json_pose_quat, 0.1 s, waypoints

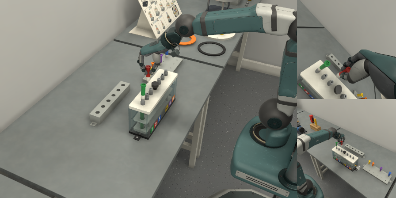R 529 100 255, 6 1 -100, 98 18 6, 6, tips 15 36 124, 24 55 125, 5 59 125. Base. Camera 24 1015 938, 38 -69 -62, -87 -49 2
{"arm": {"position": [0.529, 0.100, 0.255], "rotation": [0.020, 0.639, 0.769, 0.020], "gripper": 0.006, "thumb": [0.015, 0.036, 0.124], "index": [0.024, 0.055, 0.125], "middle": [0.005, 0.059, 0.125]}, "base": [0.000, 0.000, 0.000]}

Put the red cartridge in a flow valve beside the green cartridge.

{"arm": {"position": [0.519, 0.128, 0.233], "rotation": [0.016, 0.618, 0.786, 0.019], "gripper": 0.000, "thumb": [0.017, 0.054, 0.117], "index": [0.022, 0.046, 0.121], "middle": [0.005, 0.049, 0.120]}, "base": [-0.001, 0.000, 0.000]}
